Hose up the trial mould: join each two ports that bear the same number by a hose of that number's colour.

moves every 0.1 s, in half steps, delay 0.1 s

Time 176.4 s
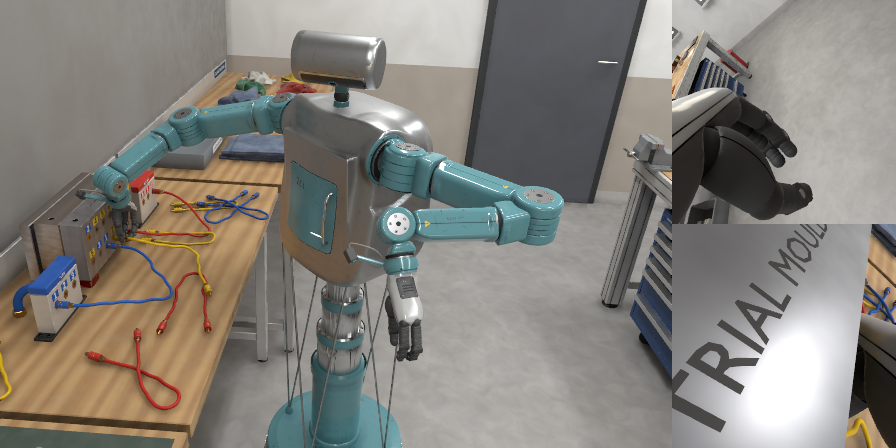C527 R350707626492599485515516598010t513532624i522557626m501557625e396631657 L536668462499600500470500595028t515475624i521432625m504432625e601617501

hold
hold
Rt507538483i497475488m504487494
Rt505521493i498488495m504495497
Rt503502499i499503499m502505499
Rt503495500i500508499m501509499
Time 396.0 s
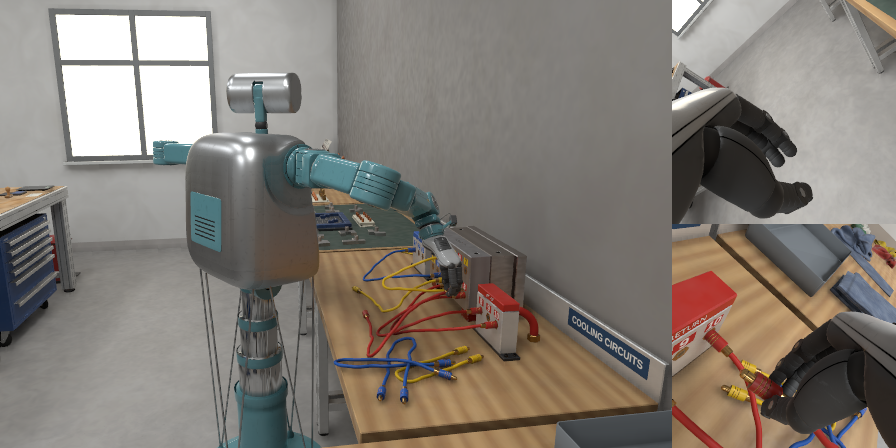C513 R571622561510599506524504403010t514534624i521560625m505559625e522546529 L404598772500600501536500407028t515475624i521432625m504431625e342546728

R514564499500510500500
R512560503500508500500
R510550503500506500500
R506530501500504500500
hold
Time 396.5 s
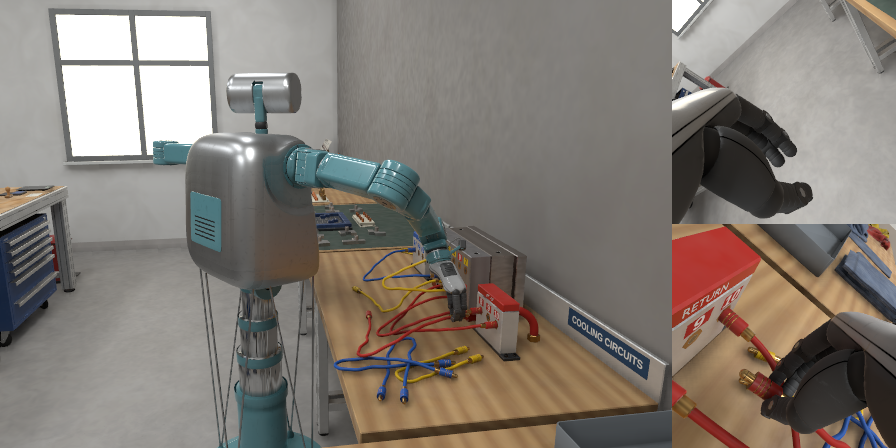C513 R575637561510599505516504401010t514534624i521560625m505558625e532548536 L404598773500600501536500407028t515475624i521432625m504431625e342546728

hold
hold
hold
R520498505500504500500
R542498508499506502500
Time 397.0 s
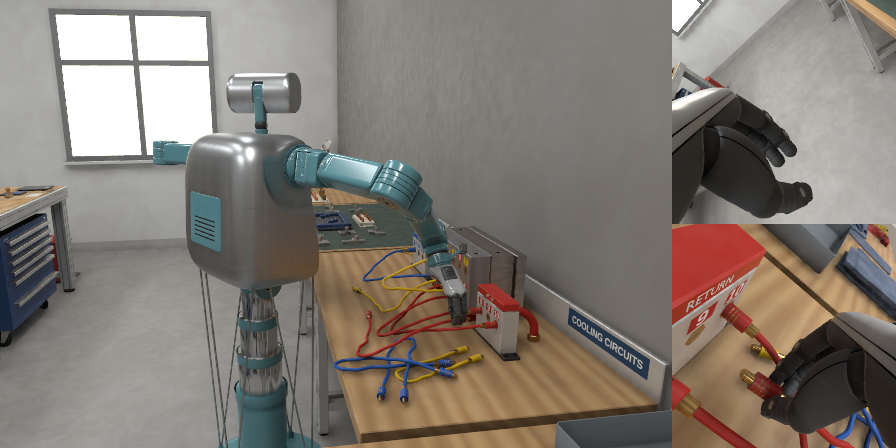C513 R575637561510599505516504401010t514534624i521560625m505559625e532548536 L404598772500600501536500407028t515475624i521432625m504431625e342546728

R550498509499506502500
R547498507499506502500
R534498506
R525498505500502500500
R520498505500502500500
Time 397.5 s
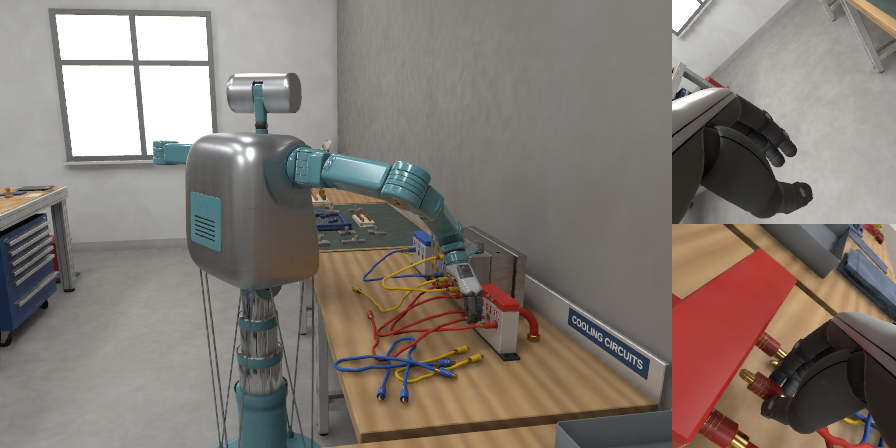C513 R586637563509600504511503401010t514534624i521560625m505559625e538549542 L404598772500600501536500407028t515475624i521432625m504431625e342546728

R520498505501502498500
R519498507501504498500
R522498511
R519498511501502498500
hold
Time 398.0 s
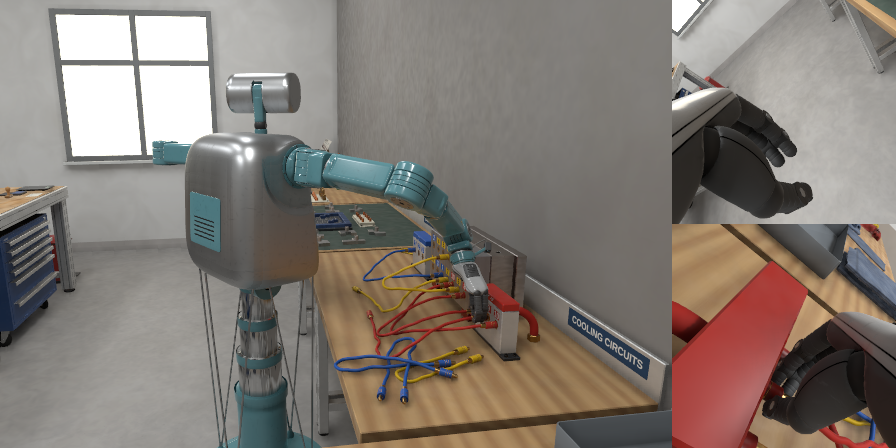C513 R589637563508600504508503400010t512535624i521560625m505559625e541549545 L404598772500600501536500407028t515475624i521432625m504431625e342546728

hold
hold
Rt506531486i499479491m500489495
Rt502511497i500493498m500496499
Rt500499500i501500500m500501500
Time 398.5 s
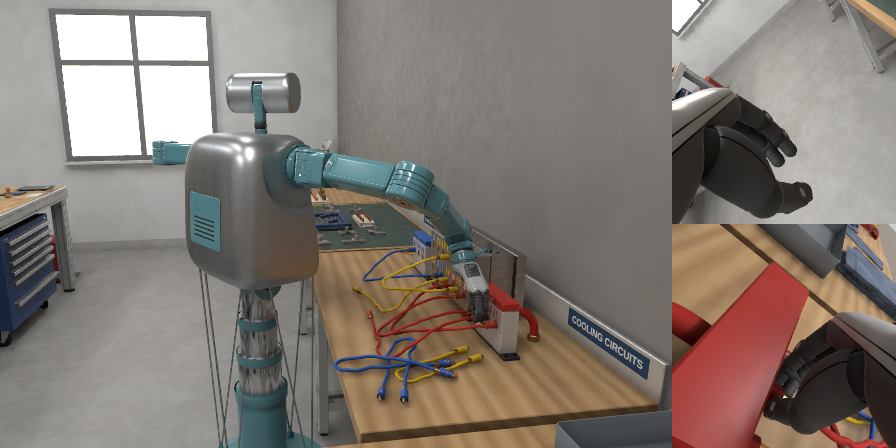C513 R590637564509600504507503400010t511534624i518561625m504559625e541549545 L404598772500600501536500407028t515475624i521432625m504431625e342546728

Rt501499500i502501500
Rt501498500i501501500m501502500
Rt501498499i500501499m501501499
Rt501493500i500505500m500503499
Rt502494500i501505499m500504498
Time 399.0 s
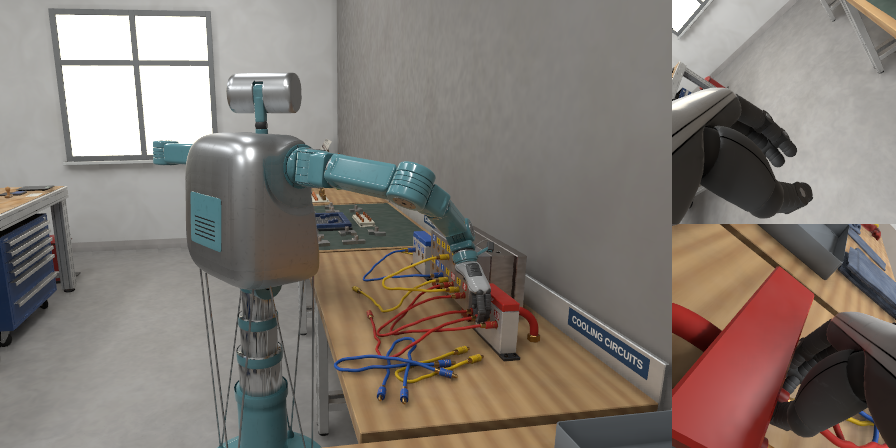C513 R591637564509599504508504400019t512531624i520565625m505565626e541549545 L404598772500600501536500407028t515475624i521432625m504431625e342546728

Rt503496501i501505500m499504499
Ri501501500
R497500498i500498500m499500500
R487502495501496498500t501501500i500497500m500498501
R477504491499492497500
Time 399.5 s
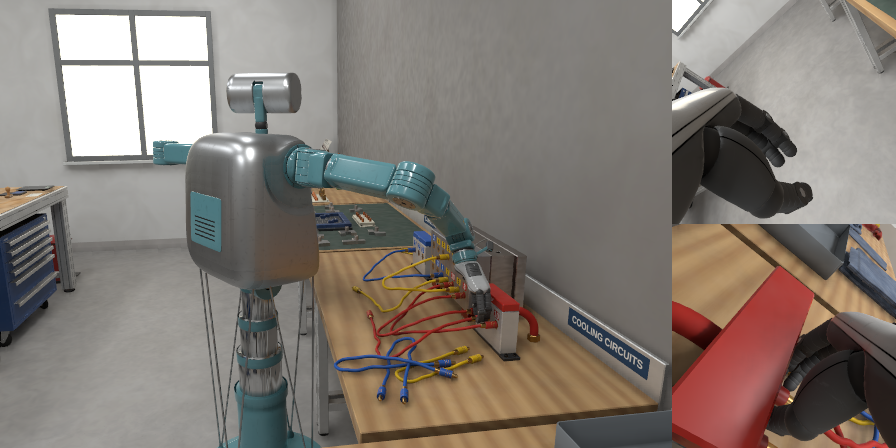C513 R590637564510599505509504400025t515527625i521567625m504568625e540549544 L404598773500600501536500407028t515475624i521432625m504431625e342546728

R472506488499490497500
R474506489500490496500m500499500
R483504493
hold
hold
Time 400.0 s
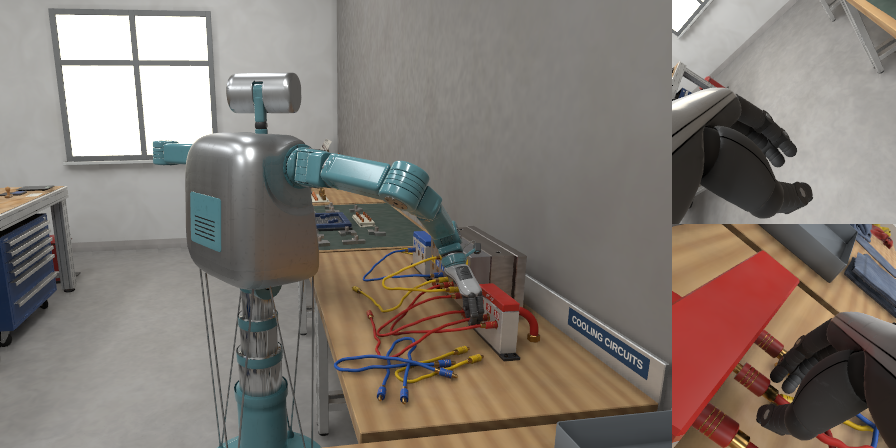C513 R585638563512599505515503401023t515528624i521566625m504566625e536548540 L404598773500600501536500407028t515475624i521432625m504431625e342546728

Rt500503500i500498500m500497500
Rt500505500i500496500m500495500
Rt500505500i500496500m500495500
R500500500t500505500i500496500m500495500
Rt500505500i500496500m500495500
Rt500505500i500496500m500495500
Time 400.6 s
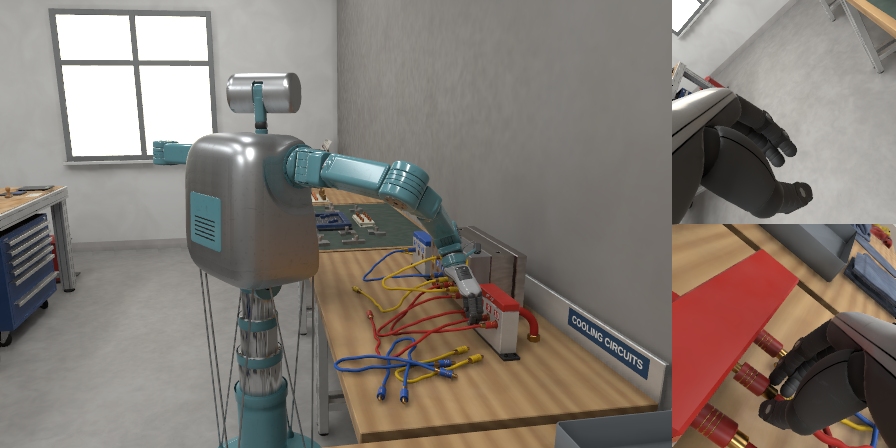C513 R585638562512599505515504401012t515533625i521562625m504560625e536548540 L404598773500600501536500407028t515475624i521432625m504431625e342546728

Rt500500499i500495500m500495500
Ri500495500m500494500
Rt500499499i500501500m500494499
Ri500501500m500493499
Ri500502500m500493499
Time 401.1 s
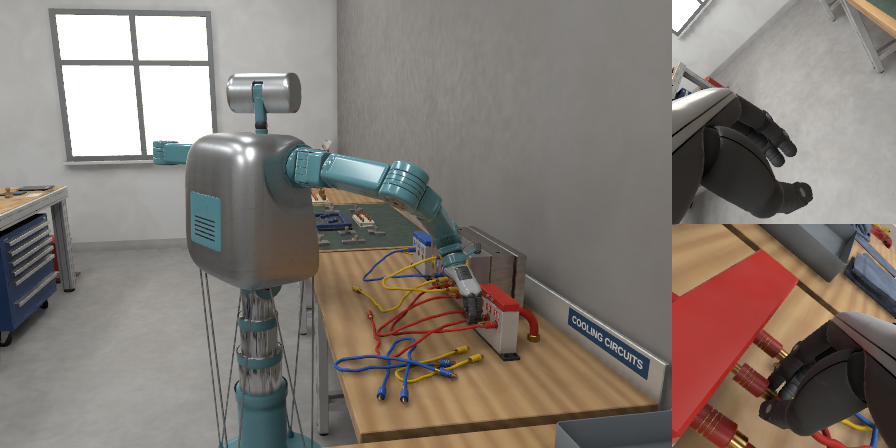C513 R585638562512599505515504401009t515531624i521558626m504554626e536548540 L404598772500600501536500407028t515475624i521432625m504431625e342546728

Ri500499500m500498499
Rt502519495i499488496m501493496
Rt504535485i498477490m501488492
Rt507544476i498472485m501483490
Rm501482490
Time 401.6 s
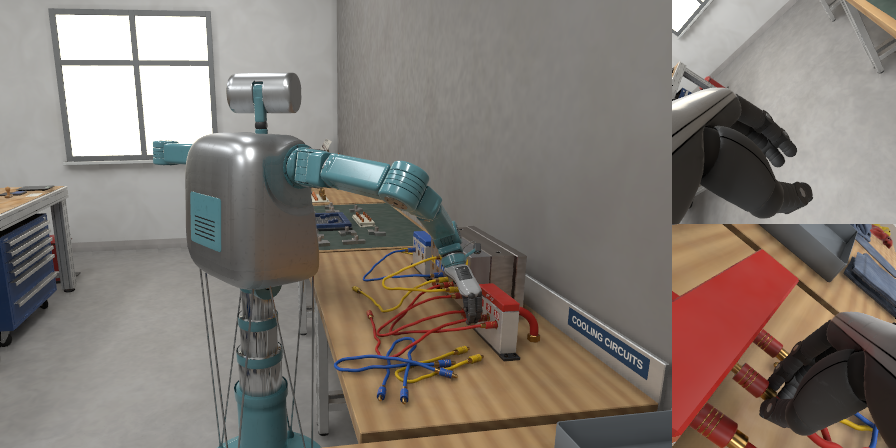C513 R585638562512599505515504401005t514533624i523555625m503553626e536548540 L404598772500600501536500407028t515475624i521432625m504431625e342546728

Rt507544476
Rt506544475i497473485
Rm501481489
Ri498472485
hold
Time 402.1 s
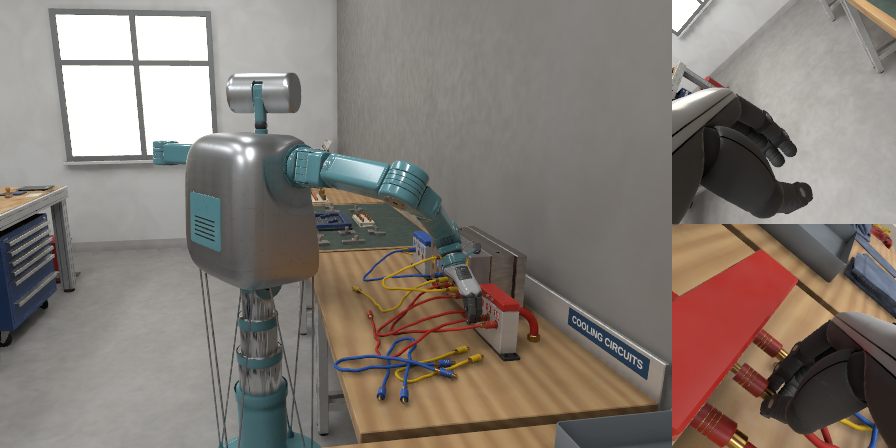C513 R585637562512599505515503401004t514534624i521554625m503553626e536548540 L404598772500600501536500407028t515475624i521432625m504431625e342546728

R502500501499500502500
R503498499499500506500
R505496499498500511500t507545475i498471484m503480489
R509494501499500509500
R514496504501500503500
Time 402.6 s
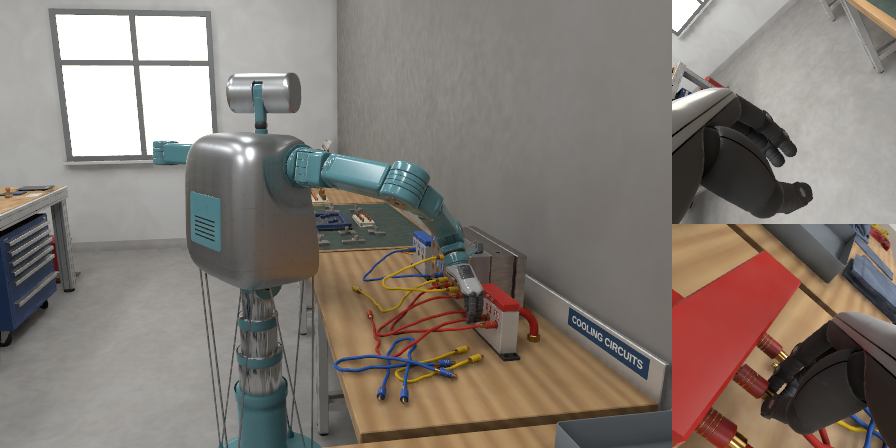C513 R585637562507600504515503401004t514534624i521554625m503553627e537548541 L404598772500600501536500407028t515475624i521432625m504431625e342546728

R519496507
R523496509502500497500
R528494512503498495500
R530494513
R530494513
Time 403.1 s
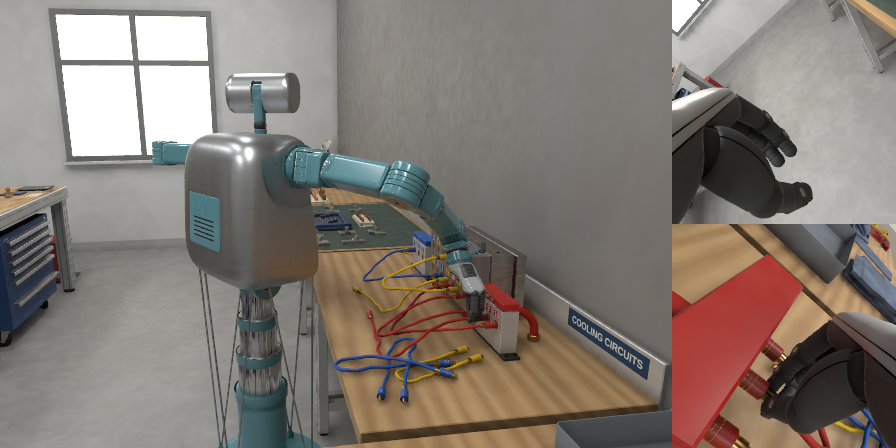C513 R587636562506600505515504401004t514534624i521554625m503552627e538549542 L404598772500600501536500407028t515475624i521432625m504431625e342546728

R520498509
R507500504502500497500
R494504499500500500500
R494504499
R497502498
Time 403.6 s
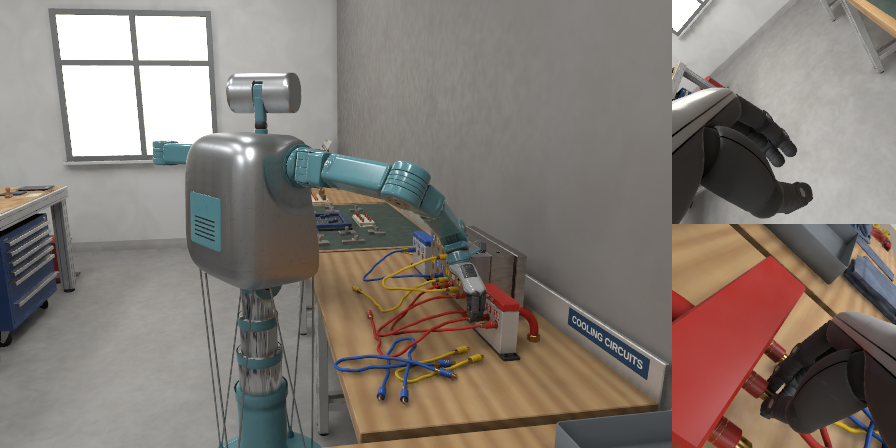C513 R587637562506600505515504401004t514534624i521554625m504553627e538548541 L404598772500600501536500407028t515475624i521432625m504431625e342546728

hold
hold
R500500500t507545476
R499496502t505535484i498481490m501488493
R496478500t502512496i499499498m500504497
R487456499t501493500i500513500m501515499
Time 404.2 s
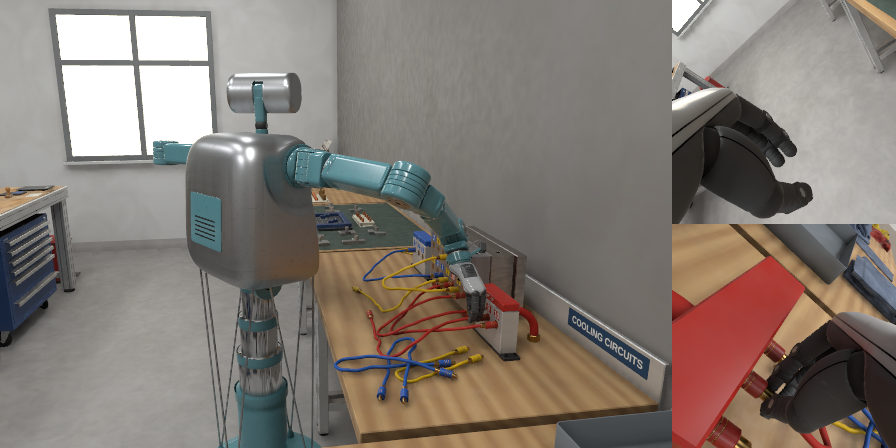C513 R586635562506600505515504401005t514534624i522555625m503554627e537548541 L404598772500600501536500407028t515475624i521432625m504431625e342546728

R476434497498500499500t501490500i500515500m502516499
R467424497t500485502i500515501m501513500e457498463 Le499500502
R459418494496500500500i500506501m500505500
R453414493496500500500
R457424493m500499500
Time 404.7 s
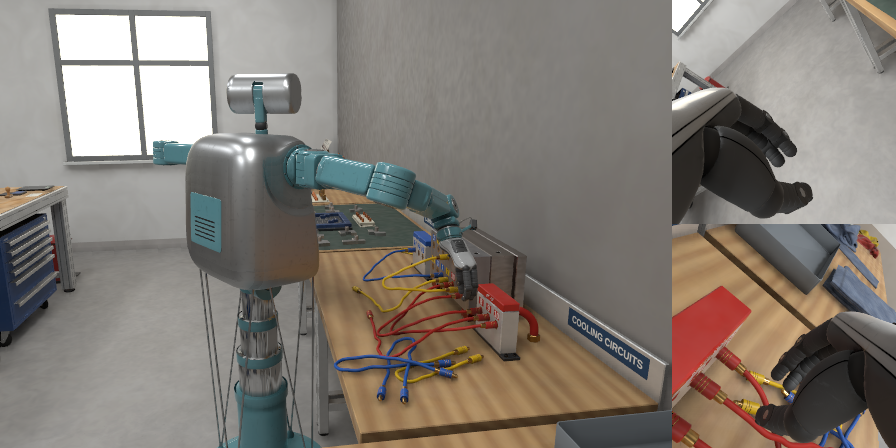C513 R577615561507600502516501401028t515526624i521569626m504569625e526547531 L404598772500600501536500407028t515475624i521432625m504431625e342546728

R468444495497500501500i500499500m500499500
R485472498
R497492498
hold
hold
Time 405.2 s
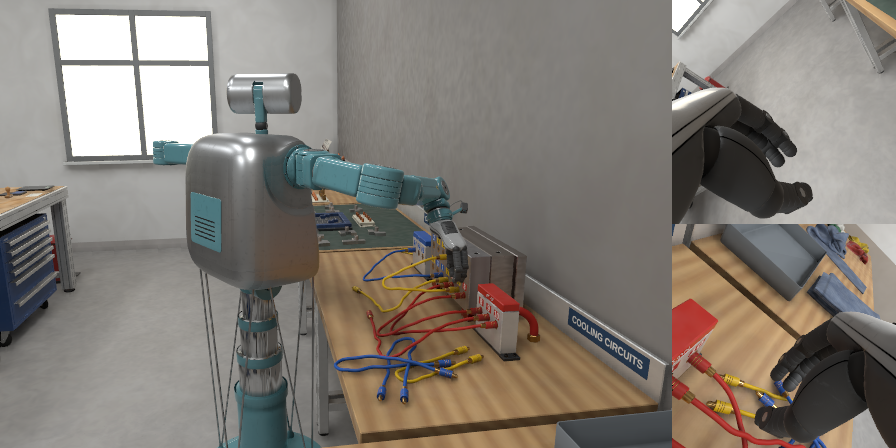C513 R573608560507600501516500401028t515525624i521568626m504568625e522546529 L404598772500600501536500407028t515475624i521432625m504431625e342546728

B500500499
B502505493
B505513481
B508523467
B512531454
B515538443
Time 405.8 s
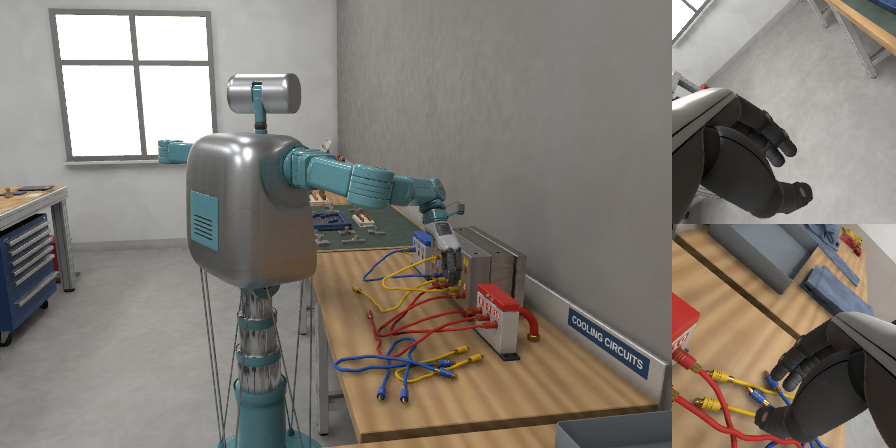C513 R565608557507600501509500400028t515525624i521568626m504568625e509546530 L412597781500600501529501404028t515475624i521432625m504431625e349546746

B517544435
B519547430
B520549427
B520549427
B520547429
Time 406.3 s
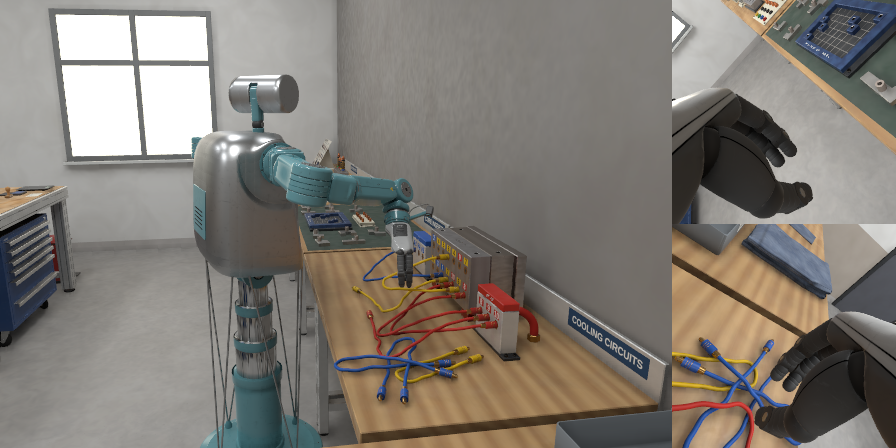C513 R534608553507600499483500401028t515525624i521568626m504568625e472546541 L443598808500600500504500400028t515475624i521432625m504431625e374546791

B518544434
B515538442
B512532453
B509524465
B506515477
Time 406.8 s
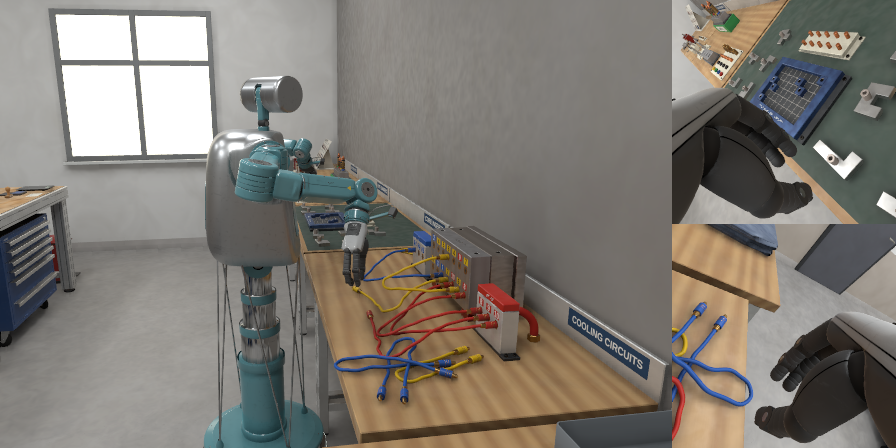C513 R508608555507600497462500408028t515525624i521568626m504568625e447546556 L475598825500600500482500402028t515475624i521432625m504431625e401546821

hold
hold
hold
hold
R501498503
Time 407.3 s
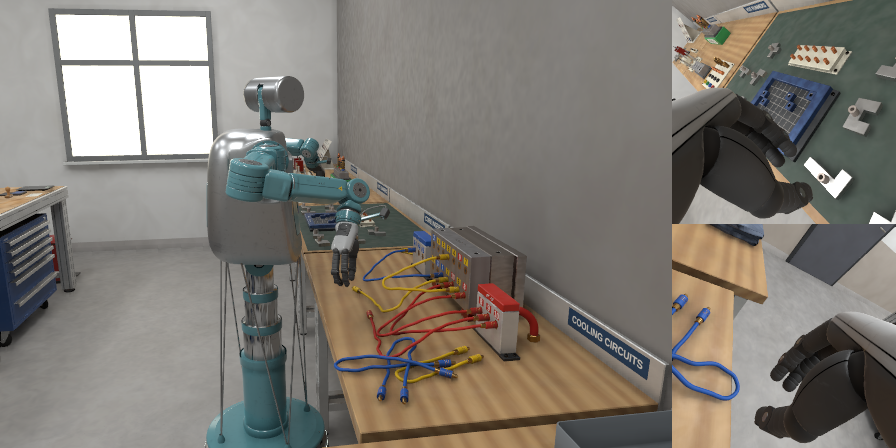C513 R505608555507600497459500409028t515525624i521568626m504568625e445546557 L480597825500600500479501402028t515475624i521432625m504431625e404546822

hold
hold
hold
hold
R505500512500486500500
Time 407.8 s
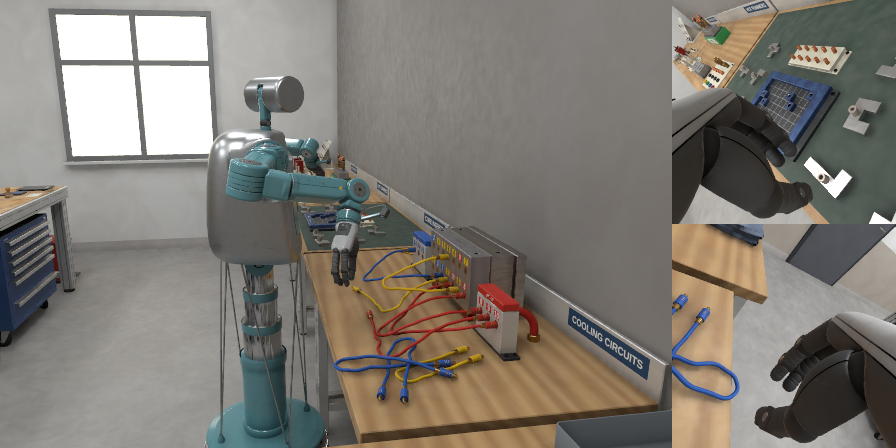C513 R505608555506600497459500409028t515525624i521568626m504568625e445546557 L480598825500600500479500402028t515475624i521432625m504431625e404546822

R509500524500470500500
R513500533500456500500
R516500540500446500500
R516502544500442500500
R516502544498442499500
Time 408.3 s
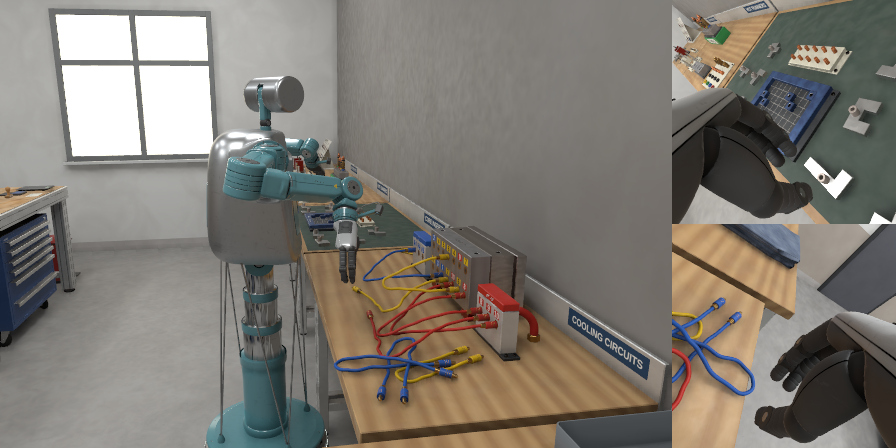C513 R508608563507600499493500400028t515525624i521568626m504568625e442545557 L480598826500600500479500402028t515475624i521432625m504431625e404546822

R518502543501442498500
R519502542501442498500e477500503
R526502539500442500500e481500500
R532500533500442500500e487500502
R532500533501440498500
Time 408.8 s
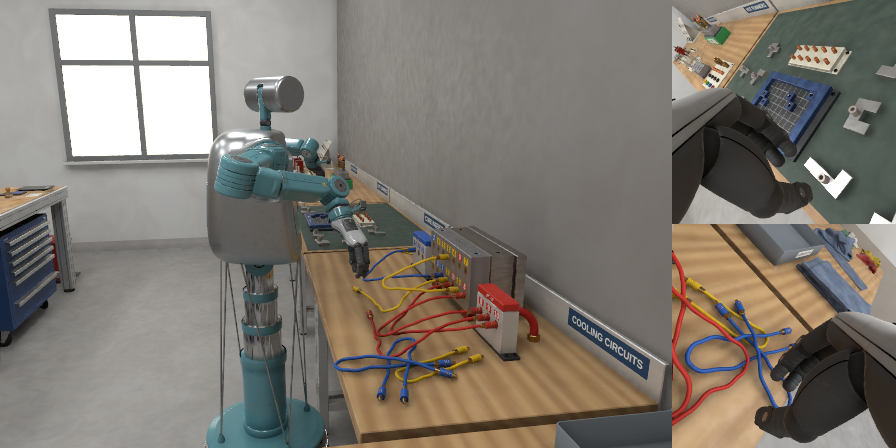C513 R514608574507600502545499411028t515525624i521568626m504568625e438545558 L480598825500600500479500402028t515475624i521432625m504431625e404546822

R528500535501440498500
R520502540501442498500
R517502542501442498500
R514502548501442498500
R510500550501442498500e492498502
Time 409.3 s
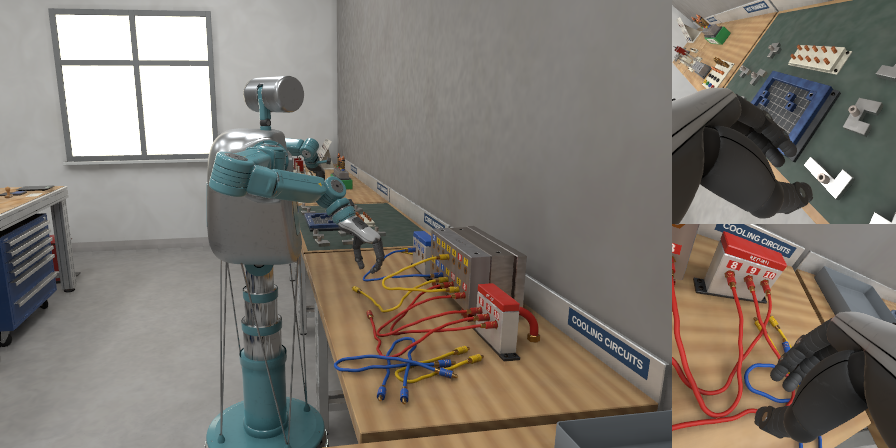C513 R520609585505600506585499447028t515525624i521568626m504568625e435542558 L480598825500600500479500402028t515475624i521432625m504431625e404546822

R505500550500446500500
R504500549500452500500
R504502544503456499500
R505502538503458499500
R508500530500464500500
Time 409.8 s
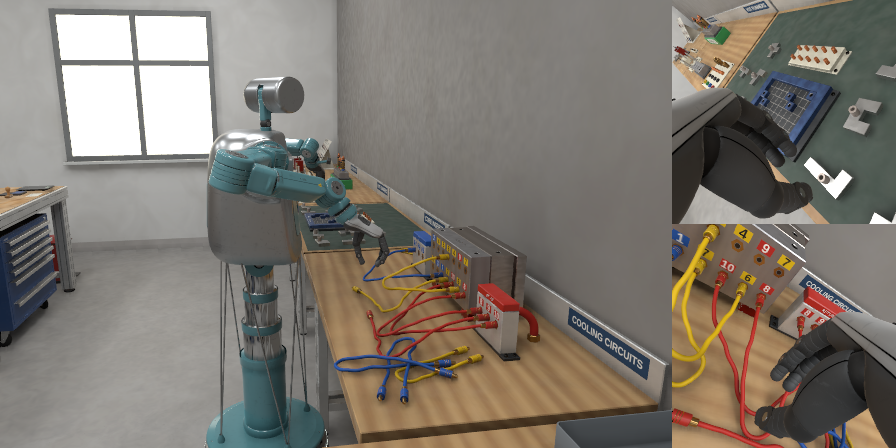C513 R522609597503600508599498489028t515525624i521568626m504568625e437541558 L480598826500600500479500402028t515475624i521432625m504431625e404546822

R507500523500472500500
R505500512500484500500
hold
hold
hold
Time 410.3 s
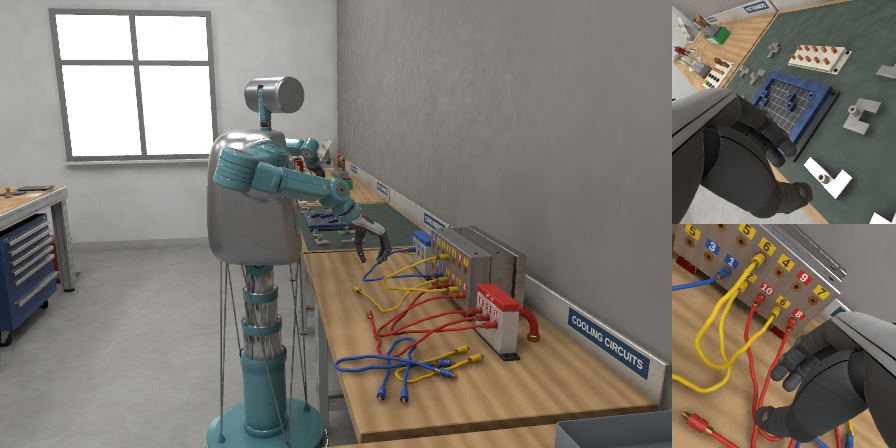C513 R523609601501600508600498507028t515525624i521568626m504568625e439540558 L480598825500600500479500402028t515475624i521432625m504431625e404546822

R499528502503500499500
R498556503
R499572506502502501500
R500576507502502501500
R500578507
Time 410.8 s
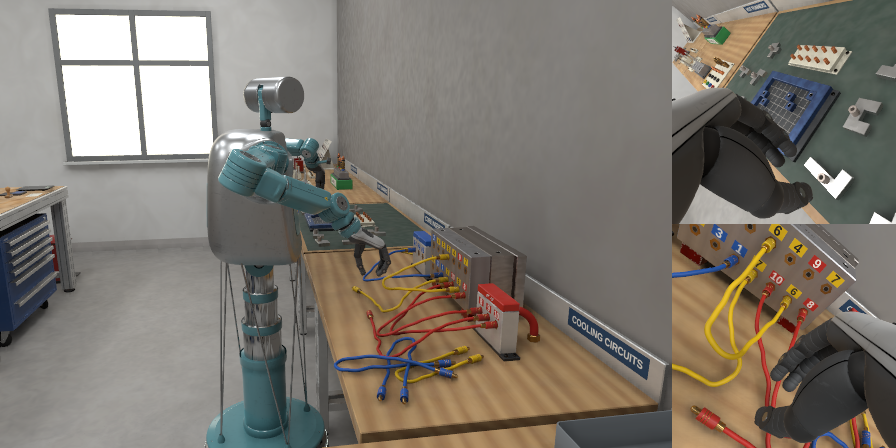C513 R523623603501600510600498506028t515525624i521568626m504568625e445543557 L480598825500600500479500402028t515475624i521432625m504431625e404546822

R499576506
R500574507
R500574507
R501574505
R501572505
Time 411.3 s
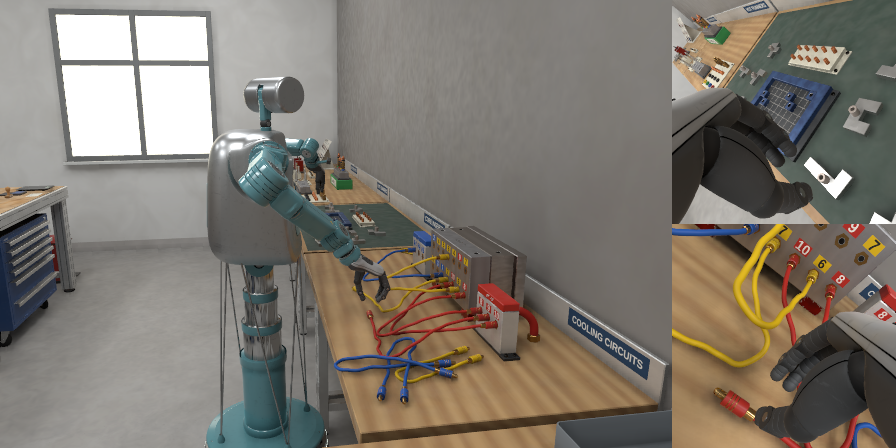C513 R523643604501599510600498506028t515525624i521568626m504568625e458549558 L480598825500600500479500402028t515475624i521432625m504431625e404546822

R500564507
R500552507
R500530504
hold
R500502500
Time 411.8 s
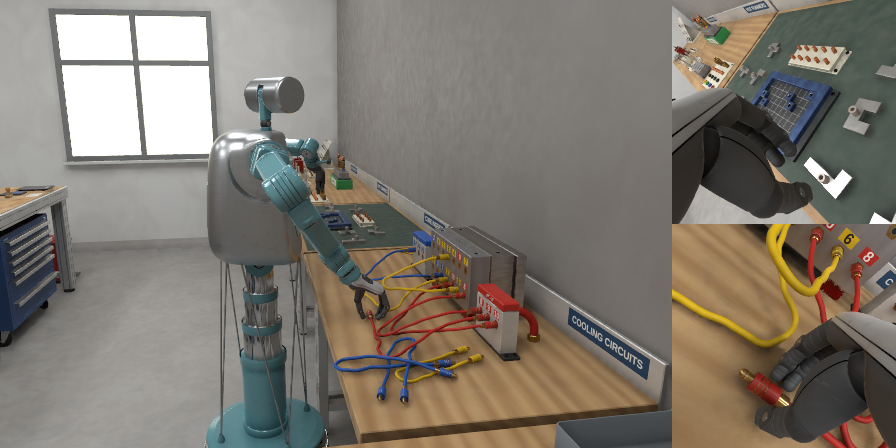C513 R523653606501599510600498506028t515525624i521568626m504568625e468553560 L480598826500600500479500402028t515475624i521432625m504431625e404546822

Rt500503500i500496500m500498500
Rt500505500i500494500m500495500
Ri500494500
R498504499t500505500i500493500
Rt500505500i500493500m500496501
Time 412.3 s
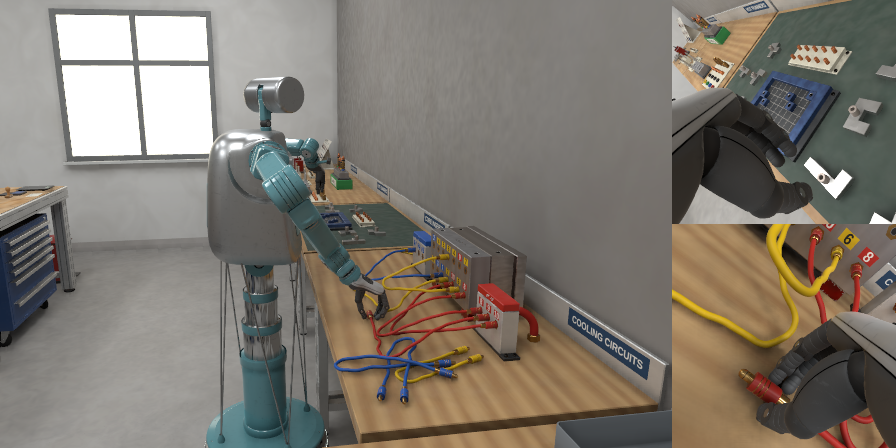C513 R523654606501600510600498506018t516529625i521562626m504564625e468553560 L480598826500600500479500402028t515475624i521432625m504431625e404546822

Ri500493500m500496501
R501504498t499500500i500499499m500495500
Rm500495500
R498504499m500495500
Rm500495500
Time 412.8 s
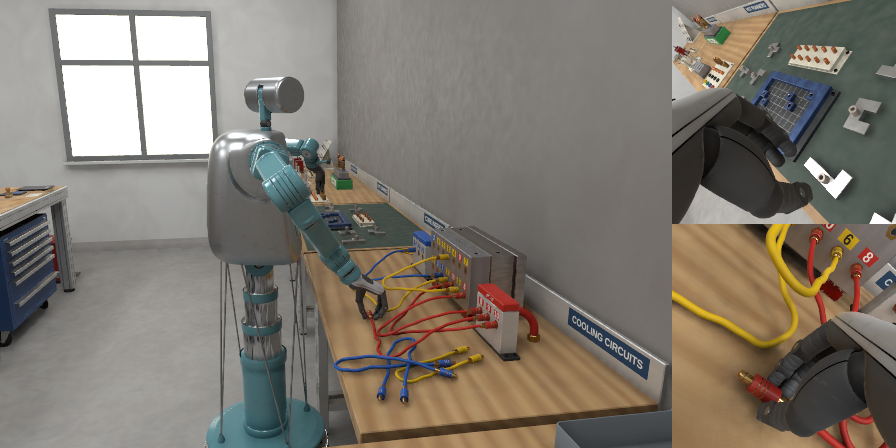C513 R523653606501600510600498506014t515529625i521560626m504558625e468553560 L480598826500600500479500402028t515475624i521432625m504431625e404546822

Rm500495500
Rt501517495i499490497m500497498
Rt503532487i499481492m500493495
Rt505542479i498475488m501489493
Rt505539480m501487493
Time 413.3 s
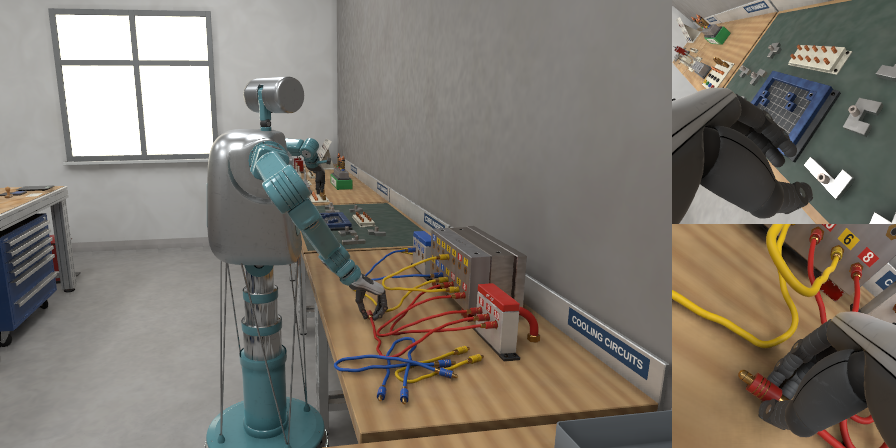C513 R523654606501600510600498506010t515532624i523558625m504557624e468553560 L480598826500600500479500402028t515475624i521432625m504431625e404546822

R498504499m501487494
Rt505539480i497474487
R500506500
R500508500
hold
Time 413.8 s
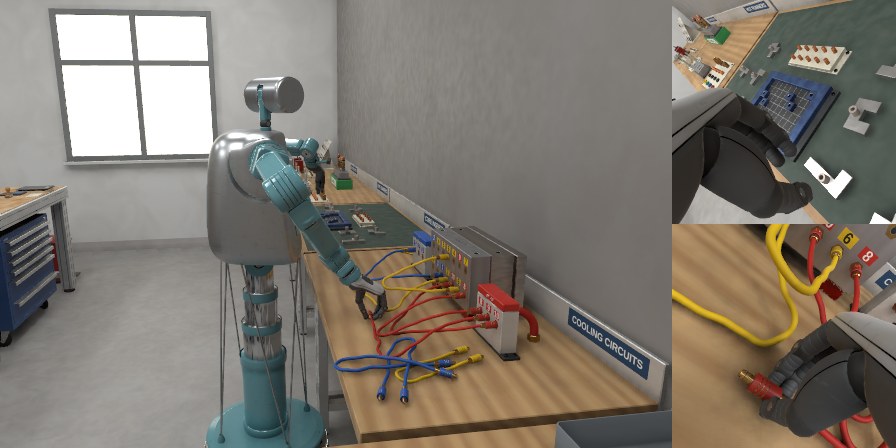C513 R523654605502600510600498506010t515533624i521559625m506557624e468553560 L479598826501600500479500402028t515475624i521432625m504431625e404546822

hold
R500484500
R502460501
R508440502
R508430502
R511416502e455476490
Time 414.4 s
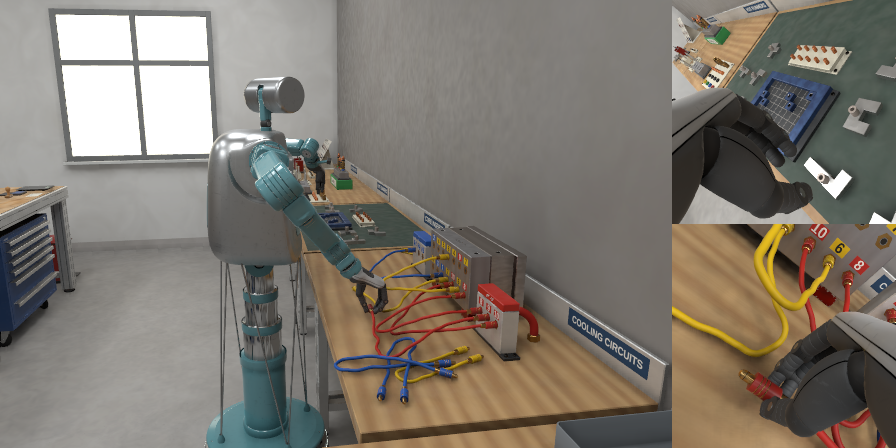C513 R524645606501600510600498506010t515533624i521559625m506557625e460550558 L480598825500600500479500402028t515475624i521432625m504431625e404546822

R512404503500502500500e456474492
R514398504501508503500
R515396502501514503500
R515386502500524500500
R515378502500534500500
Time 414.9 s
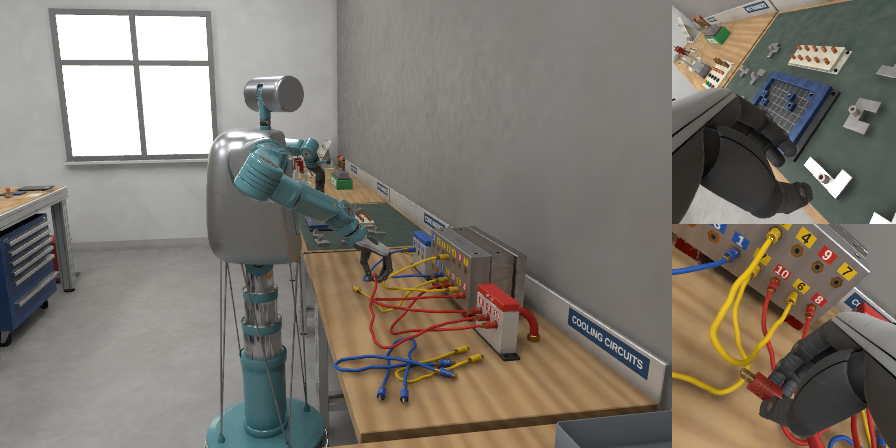C513 R527619606501599510600499498010t515533624i521559625m506557625e450544557 L480598825500600500479500402028t515475624i521432625m504431625e404546822

R522376502501544503500
R532382500501550503500
R538404506499556502500m499486493
R542432511499560502500
R553464513501562503500
